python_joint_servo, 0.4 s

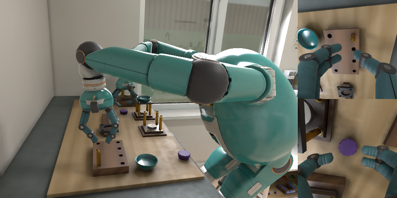R joints 119 78 -89 113 99 -78 38, 490 -226 58, 0 1 -100, 93 36 0, 48, tips 0 -33 130, 12 32 131, -12 32 131. L joints 115 69 -72 83 -79 99 40, 570 259 120, -11 -1 -99, 99 -2 -11, 21, tips 0 20 146, 12 -19 147, -12 -19 147. Torso joints 342. Base. Camera 527 839 407, -15 -95 -28, -99 14 5
right.servo_j([2.086, 1.368, -1.549, 1.964, 1.725, -1.367, 0.666])
right.gripper.move(0.048)
right.move_thumb(0.000, -0.033, 0.130)
right.move_index(0.012, 0.032, 0.131)
right.move_middle(-0.012, 0.032, 0.131)
left.servo_j([1.999, 1.203, -1.254, 1.445, -1.374, 1.730, 0.694])
left.gripper.move(0.021)
left.move_thumb(0.000, 0.020, 0.146)
left.move_index(0.012, -0.019, 0.147)
left.move_middle(-0.012, -0.019, 0.147)
torso.move(0.342)
base.move(0.000, 0.000, 0.000)

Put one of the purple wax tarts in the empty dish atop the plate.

right.servo_j([2.083, 1.365, -1.550, 1.960, 1.723, -1.365, 0.665])
right.move_index(0.012, 0.032, 0.130)
left.servo_j([1.987, 1.196, -1.260, 1.401, -1.394, 1.718, 0.649])
